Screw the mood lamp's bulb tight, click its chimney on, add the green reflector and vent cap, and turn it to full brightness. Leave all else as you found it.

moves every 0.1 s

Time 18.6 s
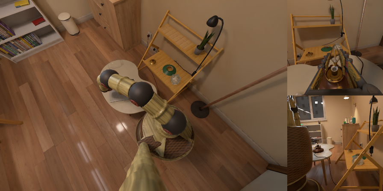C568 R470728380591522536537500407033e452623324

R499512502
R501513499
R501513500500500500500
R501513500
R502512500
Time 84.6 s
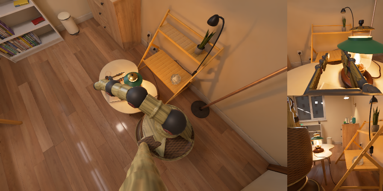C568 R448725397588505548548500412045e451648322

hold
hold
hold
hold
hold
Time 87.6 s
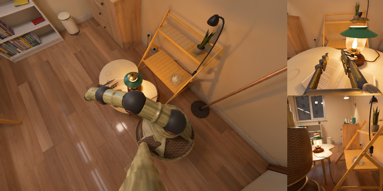C568 R425730379571524567569500427045e443637305

hold
hold
hold
hold
hold
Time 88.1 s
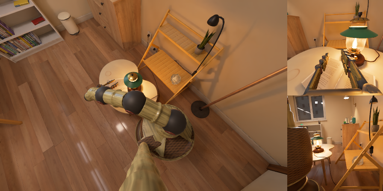C568 R425730379571524567569500427045e443637305

done
